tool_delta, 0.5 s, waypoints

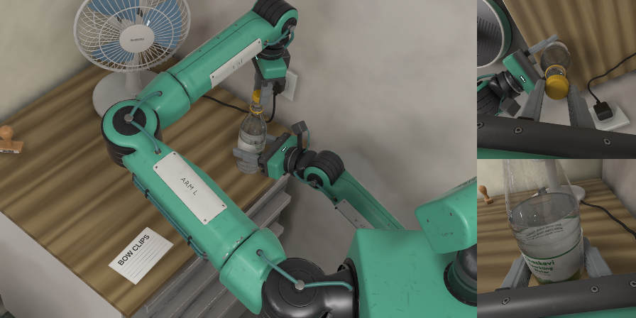R 120 1190 1083, -80 24 54, 56 1 83, 60. L 137 1021 1080, -1 100 0, -27 -1 96, 30. Camera 2150, 6 75 65, 100 -8 0

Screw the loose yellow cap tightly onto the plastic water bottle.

R500501500499500500496 L500500499500500500490
